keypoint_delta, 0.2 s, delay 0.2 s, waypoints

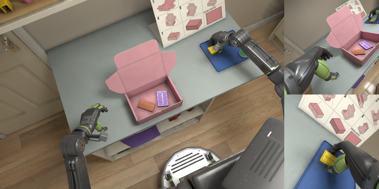R 312 995 671, 1 100 0, -40 1 92, 40, tips 15 15 124, 24 70 126, 6 70 125, -10 41 58, -21 40 52. L -236 840 236, 24 96 15, 7 14 -99, 62, tips 15 -8 124, 21 -85 126, 4 -86 125, -12 -85 121, -27 -88 109. Base. Camera 1867, -8 92 38, 100 9 0

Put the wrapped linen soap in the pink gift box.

R500457499493499515505499488t501514498i499492498m500494498r500501499l500501499 L500500499499501496499500505t500500500i500500500m500500500r500500500l500500500 B500500500
